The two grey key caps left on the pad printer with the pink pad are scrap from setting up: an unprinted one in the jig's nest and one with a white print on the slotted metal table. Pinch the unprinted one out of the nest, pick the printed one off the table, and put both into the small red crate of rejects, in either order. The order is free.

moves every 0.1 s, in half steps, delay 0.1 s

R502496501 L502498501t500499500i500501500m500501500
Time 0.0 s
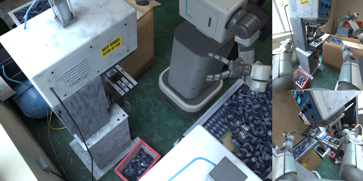C560 R458731538515507401409541489126t500425646i512574647m488574647e506798618 L586749428403507521521504598126t500575645i512426647m488426647e664819469

R501490498504500502500 L492498503499502497500t500494500i500506500m500506500
R499480497508498502500 L476496504500502491500t500488500i500512500m500512500
R494466493515496500500 L450496508498504481500t500488500i500512500m500512500
R490454489522494499500 L423498515497506474500t500490500i500511500m500511500
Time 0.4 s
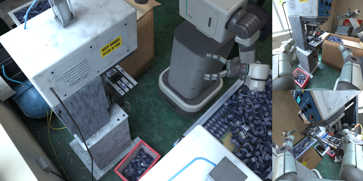C560 R458729538517511402409541490126t500425646i512574647m488574647e504795619 L582749429403512522523503597115t500567646i512435647m488435647e665818465

R486440487529492500500 L405502520496504470500t500493500i500511500m500511500
R484434486532492502500 L399506524495500469500t500495500i500511500m500511500e487444377
R486438487530494501500 L402510525494496471500t500495500i500511500m500511500e473442388
R491446487526494501500 L410516527494492475500t500494500i500511500m500511500e462444405
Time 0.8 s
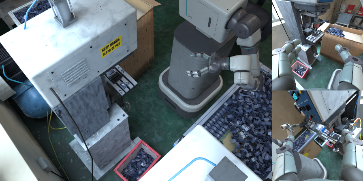C560 R454717534522533408410543493126t500425646i512574647m488574647e491772626 L560751433409535524526501597093t500558646i512448647m488448647e665809441

R493454492520496500500 L414522533495488478500t500493500i500511500m500511500e451450420
R493464497515498500500e490422507 L410530538497482479500t500492500i500511500m500511500e434458434
R496478498509498500500e489462490 L408536541496478480500t500491500i500512500m500512500e414470451
R499488497e493486492 L407542543493476481500t500491500i500512500m500512500e398480468
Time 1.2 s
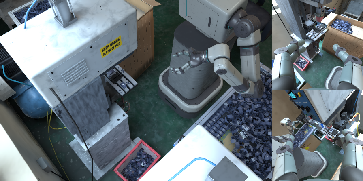C560 R452708533526547415410544497126t500425646i512574647m488574647e486745630 L538759442416553511513501599070t500548646i512462647m488462647e649796421

Re497498497 L406540545491476482500t500491500i500512500m500512500e380486482
L405530544489478482500t500492500i500505500m500505500e364482494
R506498501 L405522542486482483500t500489500i500506500m500506500e363476505
L402520540482486487500t500488500e374474514
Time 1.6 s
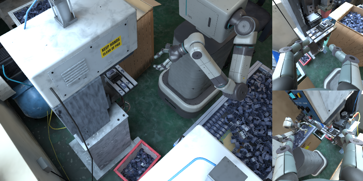C560 R451708533526547415410544497126t500425646i512574647m488574647e486745630 L519767449423563495499507600051t500540646i512471647m488471647e629794419

L403524539483486494500t500488500e395470517
L405532538487480500500t500494498i500507498m500507498e415458507
L406540536488476508500t500498500i500501500m500501500e425446500
L411546536489472510500t500498500e424444507
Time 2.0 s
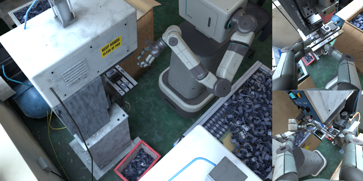C560 R451708533526547415410544497126t500425646i512574647m488574647e486745630 L494775458427564474483520596034t500528645i512477646m488477646e602783421

L411550536488470512500e416442520
L409550539487470514500e406416527
L417548536488472512500e403396534
L432540528490476511500e413408545
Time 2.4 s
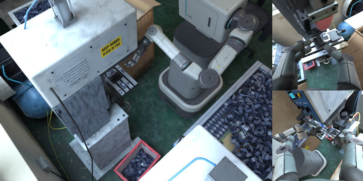C560 R451708533526547415410544497126t500425646i512574647m488574647e486745630 L477785464430555454462526589034t500526646i512475647m488475647e587771424

L447532519491480509500e432438552
L460522515495486506500e449460549
L477510511496492505500e468478536
L493502506499496502500
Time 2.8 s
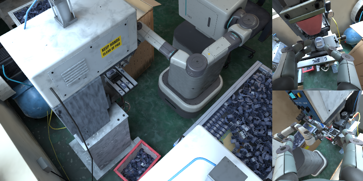C560 R451708533526547415410544497126t500425646i512574647m488574647e486745630 L465793468435547441448529580034t500526646i512475647m488475647e571755436

hold
hold
hold
hold
hold
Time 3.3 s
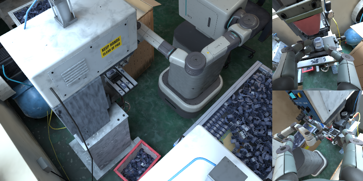C560 R451708533526547415410544497126t500425646i512574647m488574647e486745630 L465793468435547441448529580034t500526646i512475647m488475647e570755436

hold
R506496501 L504496500
R508494502 L506496501
hold
hold
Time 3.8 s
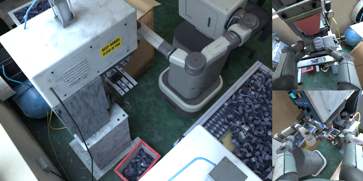C560 R452708533526547415410544497126t500425646i512574647m488574647e486744630 L465793469435547441448529580034t500526646i512475647m488475647e570755436

hold
L491502491e493486506
L481506480e490474507
L474512475e490474508
L473516472e490478511
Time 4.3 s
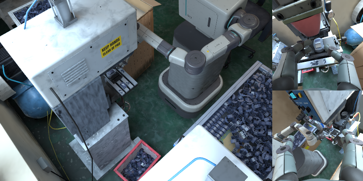C560 R452708533526547415410544497126t500425646i512574647m488574647e486744630 L462794466435547441448529580034t500526646i512475647m488475647e569750437

L476516476500502500500e490480513
L482512481e490480513
L489512486e490486511
L493510490e490492511
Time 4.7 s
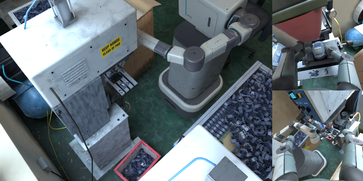C560 R452708533526547415410544497126t500425646i512574647m488574647e486744631 L456798461435547441448529580034t500526646i512475647m488475647e567746439

hold
hold
hold
Lt500494500i500506500m500506500
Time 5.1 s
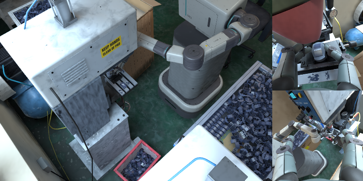C560 R452708533526547415410544497126t500425646i512574647m488574647e486744630 L456799460435547441448529581034t500526646i512475647m488475647e567745439

L502498501t500488500i500512500m500512500
Lt500487500i500513500m500513500
Lt500497499i500503499m500503499
Lt500495497i500504498m500504498
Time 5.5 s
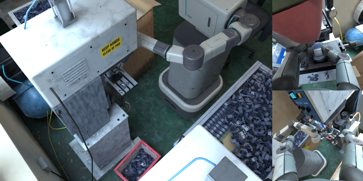C560 R452708533526547415410544497126t500425646i512574647m488574647e486744630 L455800460434547441448529581015t500517646i512486647m488483648e567745439

Lt500491496i500504498m500507497
Lt500490496i500506498m500508497
hold
Lt500492497i500501499m500507498
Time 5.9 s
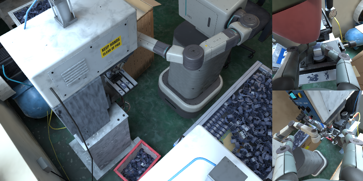C560 R451708533526547415410544497126t500425646i512574647m488574647e486744630 L455800460434547441448529581013t500517645i512490645m488483647e567745439

hold
Lt500491497i500501500m500508498
L507490499t500489496m500509497
L508480502e497484503
L516470512499500502500i500502499m500510496e495464506
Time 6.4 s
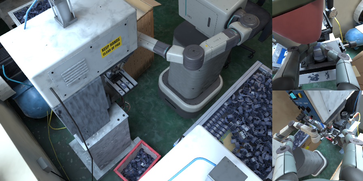C560 R452708533526547415410544497126t500425646i512574647m488574647e486744630 L456799460434547441448529581010t500515645i512491644m488484647e567745439

L528466524e494446508
L549470536501498498500m500512496e497450505
L571474546505496494500e504466495
L580480526512492488500
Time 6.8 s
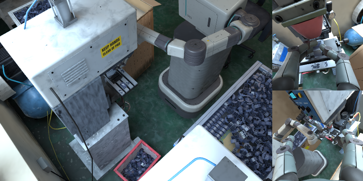C560 R452708533526547415410544497126t500425646i512574647m488574647e486744630 L464793466435548441448528580009t500514644i512492644m488483647e567735439

L577484492519486482500
L574496468519478482500
L580518465516470490500
L588540472510464498500
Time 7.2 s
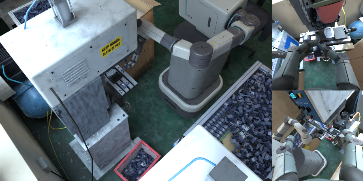C560 R452708533526547415410544497126t500425646i512574647m488574647e486744630 L483793463451563440439524575009t500514644i512493643m488483647e573732430

L587556483504464506500
L580562493498464510500e490512511
L574562497493466510500e477486531
L558548498491474509500e474478537
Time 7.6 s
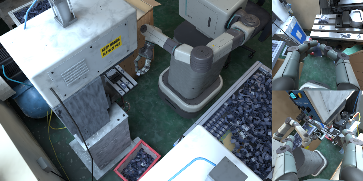C560 R452708533526547415410544497126t500425646i512574647m488574647e486744631 L501806461464560428420519557009t500514644i512493643m488483647e572734431

L542534500495482506500e479484532
L524518500498488504500e485490524
L512506499
hold
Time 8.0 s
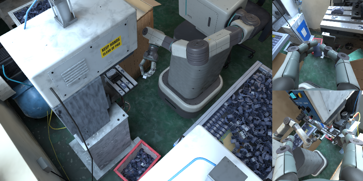C560 R452708533526547415410544497126t500425646i512574647m488574647e486744631 L507811460468556424414518549009t500514644i512493643m488483647e569731436

hold
hold
R504502502e494510493 L502500501
R503512499e491526487 L502512501e493516501
R502526496e487540485 L502526501e487530499
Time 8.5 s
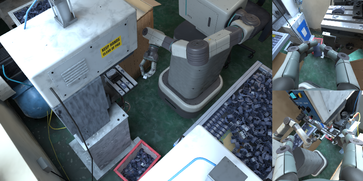C560 R452708533526547415410544497126t500425646i512574647m488574647e486745630 L507812460469557424414518548009t500514644i512493643m488483647e569731436

R500538496502500501500e486550487 L501538498501500498500e484544492
R499548497503502499500e487560490 L503548499e481556489
R501550498e488566488 L501550498e481558489
R504552500e487572485 L502552501e480560491
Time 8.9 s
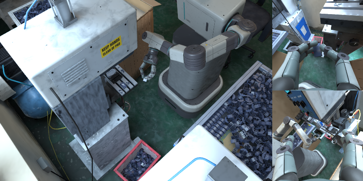C560 R450717532525547416410544498126t500425646i512574647m488574647e484755628 L507821460469557424415519549009t500514644i512493643m488483647e566740434

R505544503e487564485 L504542502e483554490
R505536503500498500500e486554487 L504534502e483550490
R506532501e484550486 L503534499e484548488
R504538500e484556486 L503538499e482552487
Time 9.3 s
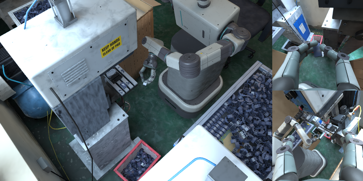C560 R450728532526547416411545498126t500425646i512574647m488574647e481770625 L507832460469557424415518549009t500514644i512493643m488483647e562752431

R504540500e484558486 L502540501e480556486
R504540500e483560485 L502540501e480558486
R506540501e483560483 L503538499t500493497m500513495e480556486
R506536501e484554486 L503534499e480554486
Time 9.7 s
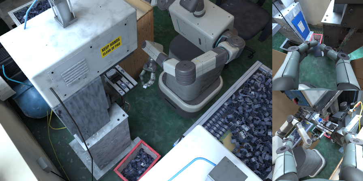C560 R450738532526547416411545498126t500425646i512574647m488574647e478783622 L507842460469558424415518549009t500514644i512493643m488483647e558764428

R505532503e484550488 L502532501e480554486
R507534503e483556485 L502536501e479556488
R507534503e483556485 L504536502e479556488
R507524503499500502500e486542491 L502522501e481546489
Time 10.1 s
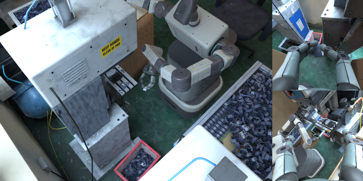C560 R451748532526547416411545498126t500425646i512574647m488574647e473799618 L507852460469558424415518549009t500514644i512493643m488483647e553779424

R510510507e490526498 L503508499497500501500e485534491
R511496505 L503496499e491512496
L504494502499498502500
hold
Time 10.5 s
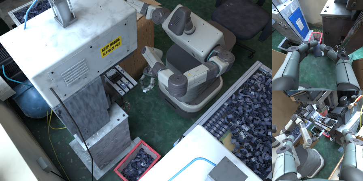C560 R452749533525547416410544498126t500425646i512574647m488574647e472801618 L506853460469556424415518549009t500514644i512493643m488483647e551782423

L503502499500500500500
R499502497500500500500
R501500498 L501504498
L504514491499500502500e500492500
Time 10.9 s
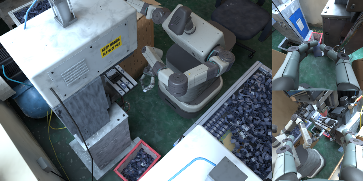C560 R452749533525547415410544498126t500425646i512574647m488574647e472802618 L507853460469556423414518548009t500514644i512493643m488483647e551782423

L509528480500502504500e501480507
L514548465500502504500e501470507
L517568453500502504500e498472514
L517578444499502506500
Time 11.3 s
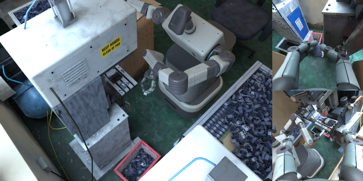C560 R452749533525547415410544498126t500425646i512574647m488574647e472802618 L509862454466555423414516549009t500514644i512493643m488483647e551776425

L517580440501504507500
L518588438502504505500e507540475
L515584439502502505500e509544476
L513586438503502503500e516552466
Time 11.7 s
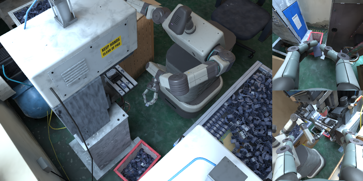C560 R452750533525547416410544498126t500425646i512574647m488574647e472802618 L511881441462553424415512551009t500514644i512493643m488483647e552784421

L511586439505502503500e520554467
L509586438506502501500
L506584439506502501500
L504584440507502499500
